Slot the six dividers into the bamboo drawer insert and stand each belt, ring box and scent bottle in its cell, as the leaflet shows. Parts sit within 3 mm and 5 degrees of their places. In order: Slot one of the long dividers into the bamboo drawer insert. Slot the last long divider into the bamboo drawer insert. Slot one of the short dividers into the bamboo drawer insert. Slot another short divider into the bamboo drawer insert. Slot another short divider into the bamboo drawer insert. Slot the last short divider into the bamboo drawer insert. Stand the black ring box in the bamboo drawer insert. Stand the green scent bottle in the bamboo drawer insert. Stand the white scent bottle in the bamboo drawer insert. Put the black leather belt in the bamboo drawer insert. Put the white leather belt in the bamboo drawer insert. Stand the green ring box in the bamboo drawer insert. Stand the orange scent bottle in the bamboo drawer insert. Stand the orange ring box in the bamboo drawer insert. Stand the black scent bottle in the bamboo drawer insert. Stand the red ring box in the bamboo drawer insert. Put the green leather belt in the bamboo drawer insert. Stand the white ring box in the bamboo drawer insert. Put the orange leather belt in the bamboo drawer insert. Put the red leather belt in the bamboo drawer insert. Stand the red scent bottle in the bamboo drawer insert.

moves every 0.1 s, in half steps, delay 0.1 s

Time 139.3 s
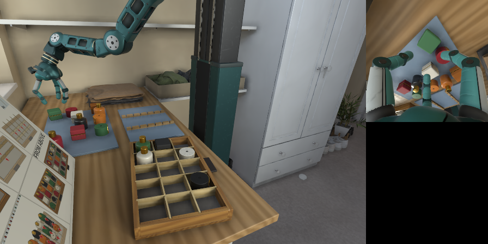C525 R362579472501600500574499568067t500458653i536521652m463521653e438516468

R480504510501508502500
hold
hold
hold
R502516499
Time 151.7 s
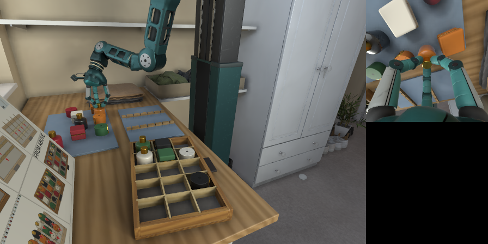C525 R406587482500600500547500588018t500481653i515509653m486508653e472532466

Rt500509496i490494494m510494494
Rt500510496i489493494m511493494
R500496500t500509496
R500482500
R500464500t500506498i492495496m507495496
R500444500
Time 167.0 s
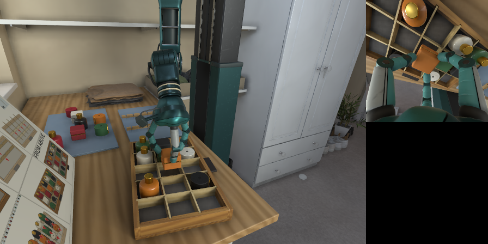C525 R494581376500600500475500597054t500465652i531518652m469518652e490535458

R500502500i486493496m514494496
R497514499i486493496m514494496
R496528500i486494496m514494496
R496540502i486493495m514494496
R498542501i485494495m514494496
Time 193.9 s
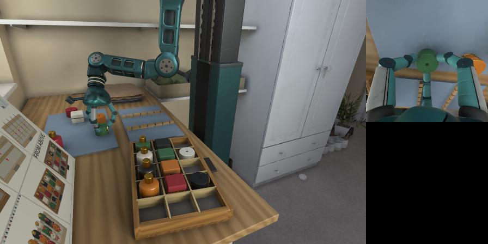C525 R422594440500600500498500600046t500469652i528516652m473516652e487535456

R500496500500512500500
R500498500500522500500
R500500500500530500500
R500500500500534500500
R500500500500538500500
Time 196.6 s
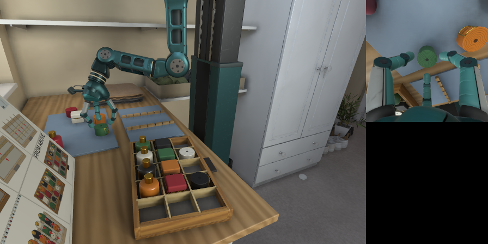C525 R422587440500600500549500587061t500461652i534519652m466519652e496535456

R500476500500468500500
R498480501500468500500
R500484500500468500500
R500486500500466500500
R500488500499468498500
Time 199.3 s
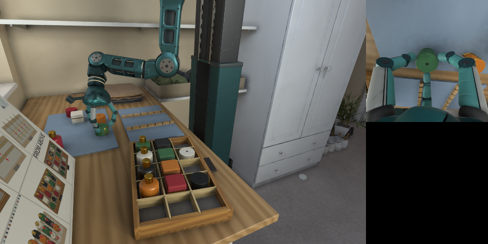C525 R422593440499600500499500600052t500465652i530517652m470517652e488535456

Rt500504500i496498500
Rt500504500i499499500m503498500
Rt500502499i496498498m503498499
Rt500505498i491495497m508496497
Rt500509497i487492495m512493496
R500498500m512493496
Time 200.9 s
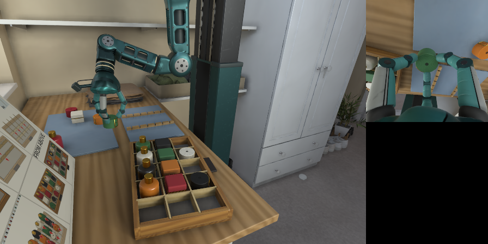C525 R439577424499600501493499600046t500468652i527516652m473516652e498534458

R576484429499484498500
R577486427497482499500
R579490426497482499500
R579490426497482499500
R579492426499484498500
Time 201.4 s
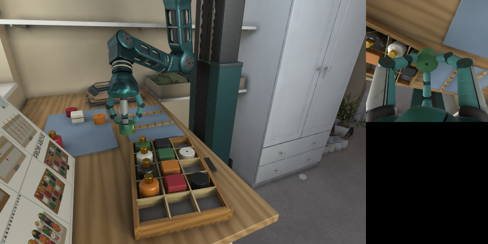C525 R461573402499600501476499597046t500468652i527516652m473516652e500534466

R577496427499486498500
R577500427499486498500
R579502426497488499500
R578504424497490499500
R579508426499492498500
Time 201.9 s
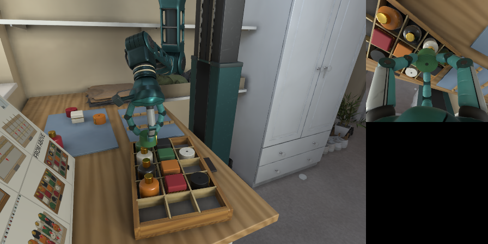C525 R479573385499600501466499594046t500468652i527516652m473516652e492535463

R579510426499492498500
R579512426
R577514427497496499500
R577516427497496499500
R575518427499496498500
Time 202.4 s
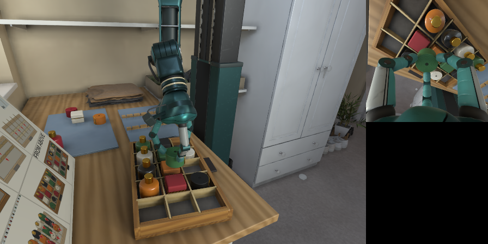C525 R502576364499600500460499592046t500468652i527516652m473516652e491534444

R573518428
R564518436497498499500
R555518445497498499500
R541518461
R527516475
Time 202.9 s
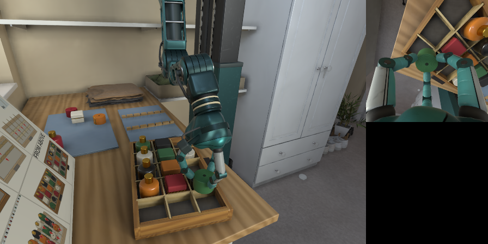C525 R517581349499600500459499591046t500468652i527516652m473516652e495531430

R511510487
hold
R500500500
hold
R500502500
R498512501
R496526502
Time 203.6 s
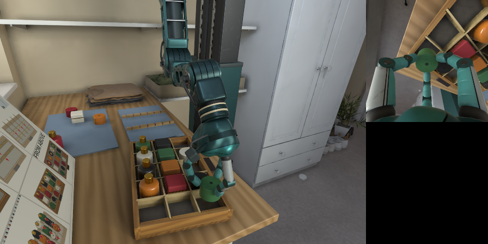C525 R519583346500600500459500591046t500468652i527516652m473516652e497530427

R496534502
R496536502
R498528501
R500520500
R500510500
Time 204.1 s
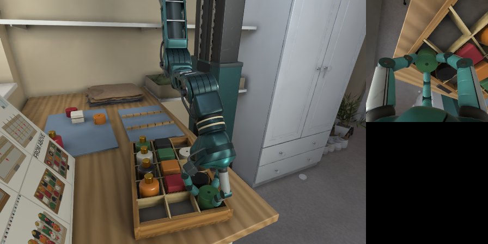C525 R518591347500600500459500591046t500468652i527516652m473516652e497530427

hold
hold
hold
R503500501
Rt500507498i492494497m508495497
Rt500502499i497498499m503498499
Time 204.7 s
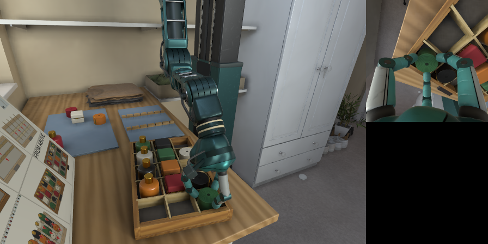C525 R519592347500600500459500591046t500468652i527516652m473516652e497530427

Rt500499500i501500500m499500500
Rt500499500i501501500
Rt500498500i501501500m499501500
Rt500498500i502501500m498501500
Rt500498500i503502500m497502500
Rt500498500
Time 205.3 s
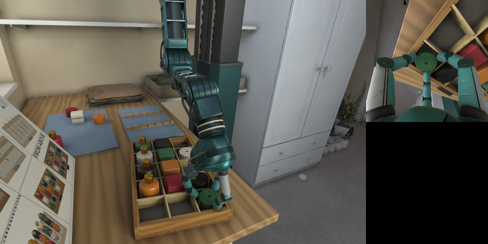C525 R519592347500600500459500591052t500465652i529517652m471517652e497530427

R501496502
R501480502
R499460503t500497500i503502500m497502500
R488444508500502500500t500495500i505503500m495503500
R476442519500504500500
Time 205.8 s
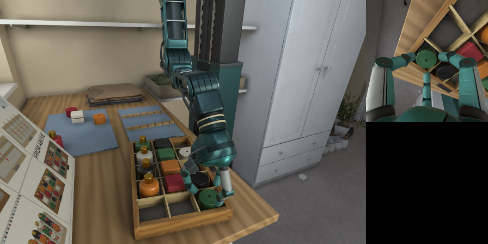C525 R519588347500600500459500591058t500463652i532519652m468519652e497530428

R451458541501510502500t500497500
R428480562503514501500
R416494573502516499500
R414498574500518500500
R414500574501520502500
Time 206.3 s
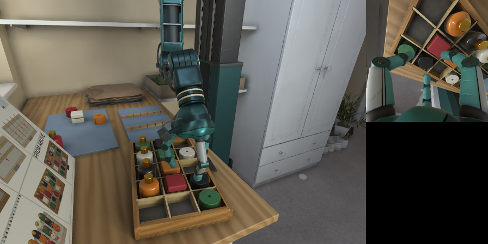C525 R505579359500600500467500595067t500458652i536521652m464521652e492534440

R416500573503520501500
R416500573503520501500
R415502571501520502500
R416502573501522502500
R416502573501524502500
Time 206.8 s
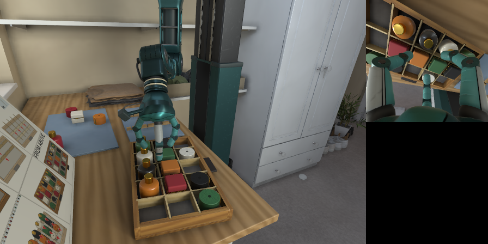C525 R483579379500600500485500599067t500458652i536521652m464521652e491535460

R416502573501524502500
R415502571501524502500
R415502571501526502500
R415502571501528502500
R416502573503530501500
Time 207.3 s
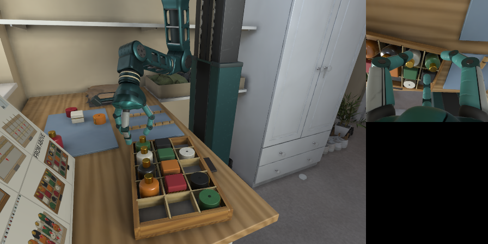C525 R461579398500600499508501600067t500458652i536521652m464521652e499533469

R414502574503532501500
R414502574501534502500
R414502574501536502500
R415502575503538501500
R414502574503538501500
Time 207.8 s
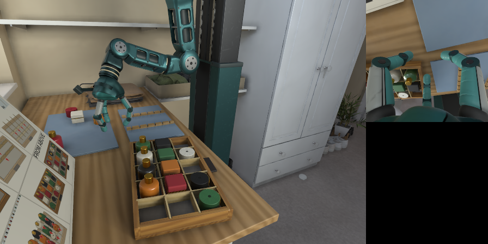C525 R438579419501600499540501592067t500458652i536521652m464521652e503534461

R415502575503536501500
R415502575504536503500
R415502575503536501500
R415500575503536501500
R416500577503536501500
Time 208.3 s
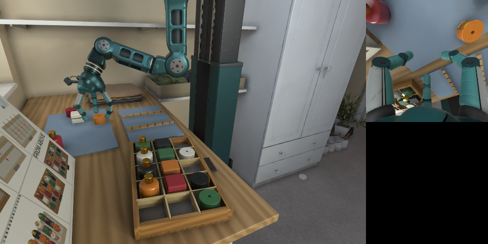C525 R418580437500600499565500576067t500458652i536521652m464521652e494535456

R416500577501534502500
R417500574501530502500
R420500573503528501500
R428500566503524501500
R438500559501520502500
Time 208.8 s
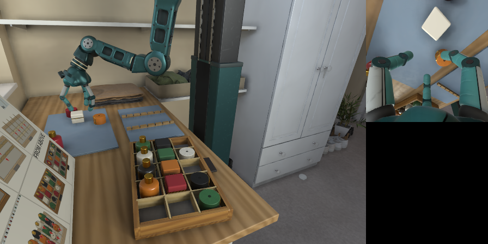C525 R397580458500600500584500554067t500458652i536521652m464521652e476534458

R451500545501516502500
R465500532501512502500
R481500516
hold
hold
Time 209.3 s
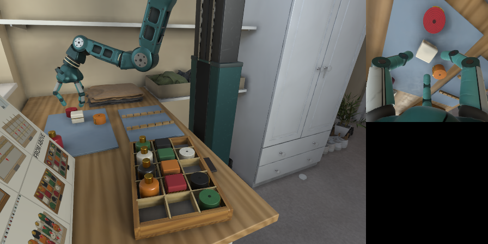C525 R385580469500600500591500542067t500458652i536521652m464521652e465531461

hold
R502516499
R503532501
R503544501
R500546500
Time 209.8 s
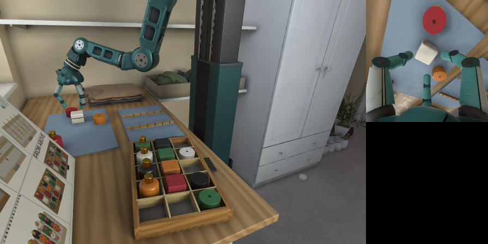C525 R386583469500600500591500542067t500458652i536521652m464521652e466531461

R500540500
R500528500500500500500
R500514500
hold
hold
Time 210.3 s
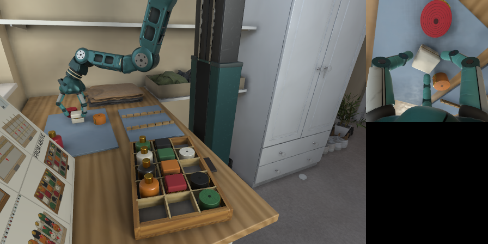C525 R386592469500600500591500542067t500458652i536521652m464521652e466531461

Rt500502500i498499500m502499500
Rt500508500i493496500m507496500
Rt500511500i490494500m510494500
Rt500502500i496498500m504498500
Rt500504499i492495498m508496498
Rt500508497i487492495m513493495
R500498500t500509497m513492495
R500482500
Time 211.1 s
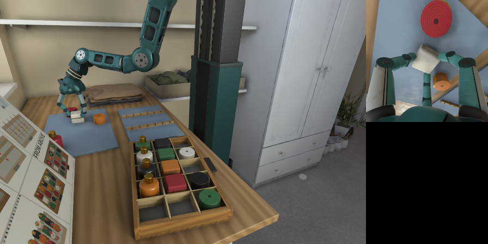C525 R386592469500600500591500542054t500465652i531518652m469518652e466531461

R502464499
R504446495
R511436487500498500500
R534446462500492500500
R557462437500486500500
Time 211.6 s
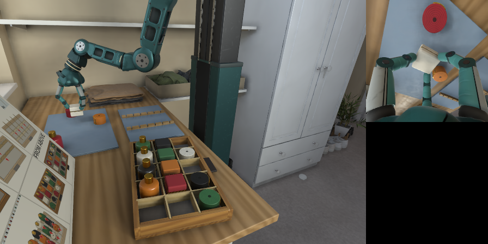C525 R388580467499600500590500543053t500466652i531518652m469518652e469532460

R571474420499480498500
R575478419499476498500
R575482419499472498500
R573482419499470498500
R573482419499468498500
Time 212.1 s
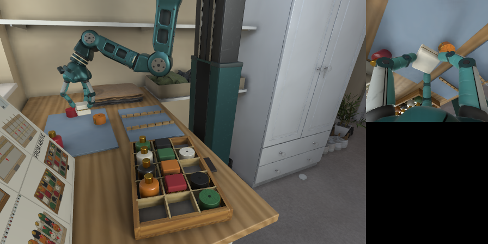C525 R406573446500600501579500561053t500466651i531518652m469518652e485535456

R573484419499466498500
R575484419499466498500
R575484419499464498500
R575484419497462499500
R576484420497462499500
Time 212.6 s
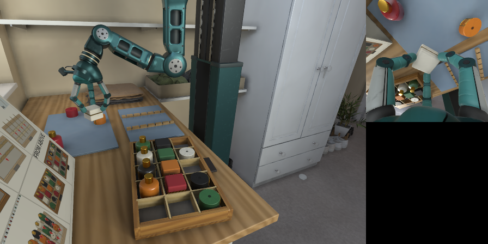C525 R425569425499600501556499583053t500466651i531518652m469518652e495535457

R576484420499466498500
R573484419499468498500
R575486419497468499500
R576490420497468499500
R578494419499468498500
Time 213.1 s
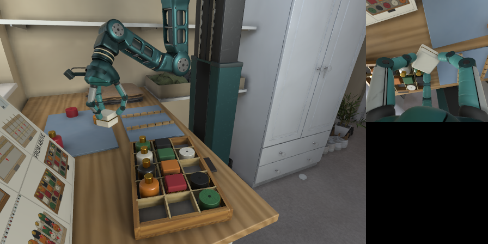C525 R445565404499600501529500596053t500466651i531518652m469518652e495535460

R577498418499468498500
R577504418499468498500
R577508418498470496500
R577510418496472497500
R577512418497474499500
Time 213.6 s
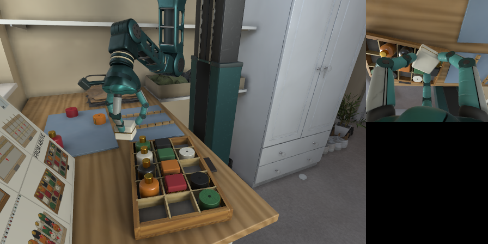C525 R463565385499600501503499600053t500466651i531518652m469518652e490535456

R577514418499478498500
R577516418499480498500
R577518418497482499500
R575520419497486499500
R575522419499488498500
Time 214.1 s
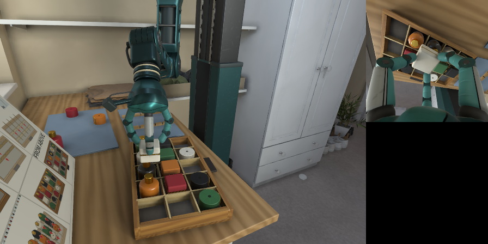C525 R485570362499600501482499598053t500466651i531518652m469518652e489533439

R572524422499490498500
R565526430
R553532441497496499500
R533536463
R514538484
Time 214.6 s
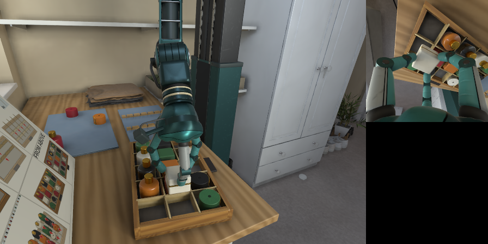C525 R502577344499600501475499597053t500466651i531518652m469518652e493529425

R502524495
R499508498
hold
hold
R497516499
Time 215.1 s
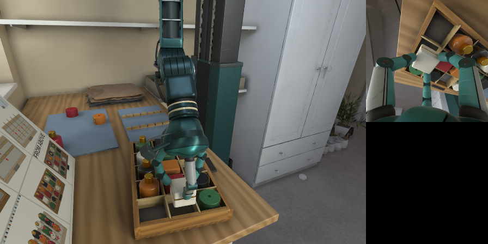C525 R502581343500600500475500597053t500466651i531518652m469518652e493529425

R496532502
R496542502t500507498i487493495m513494496
R498542501
R500534500
R500524500
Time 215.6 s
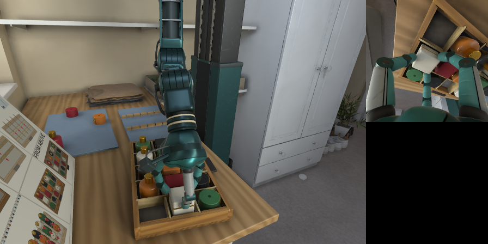C525 R502590343500600500475500597053t500466652i531518652m469518652e492529426

R500512500
hold
hold
Rt500503499i493497498m507497498
Rt500501500i500500501m501500500
Rt500499500i501500500m499500500
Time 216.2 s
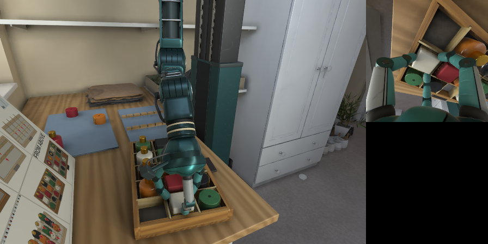C525 R502592343500600500475500597057t500464652i533519652m468519652e492529426

Rt500498500i501501500m499501500
Rt500498500i501501500m498501500
Rt500498500i502501500
hold
Rt500499500
R500488500t500498500
R500470500m499501500
R499448503m500500501
R495432507
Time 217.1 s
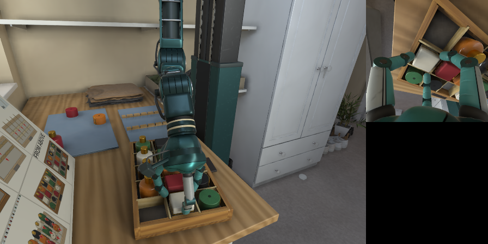C525 R502589343500600500475500597062t500461652i534520652m466520652e492530426

R478436527500504500500t500500501
R454456555502510499500m500500499
R436478576502514499500m500500499
R429488584500514500500
R428494587501516502500
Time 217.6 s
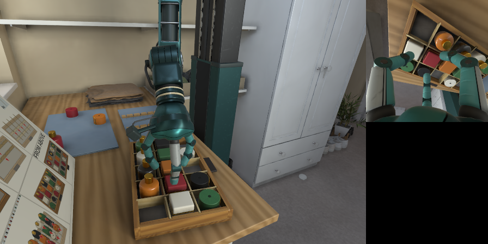C525 R494576353500600500481500598062t500460653i534520652m466519652e490532435

R427498585503516501500
R428500582503518501500
R428502582503520501500
R428502582501522502500
R426502583501522502500
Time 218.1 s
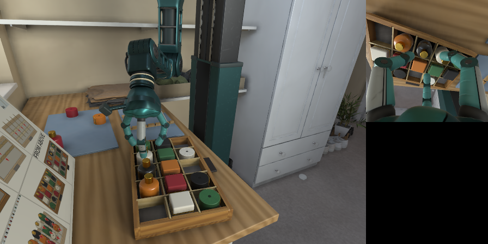C525 R473575378500600500498500600062t500461653i534520652m466520652e491535458

R426504583501524502500
R426506583501526502500
R425506581501530502500
R426504583503532501500
R429506584503534501500
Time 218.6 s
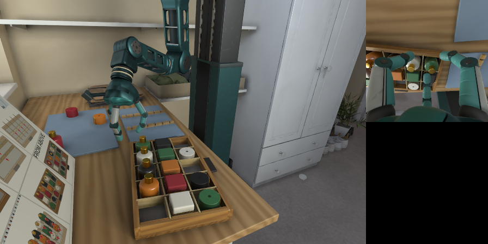C525 R456576398500600499520501598062t500461653i534520652m466520652e498534466

R430506586501534502500
R430506588501536502500
R430506588503536501500
R433506589503536501500
R434506590503538501500
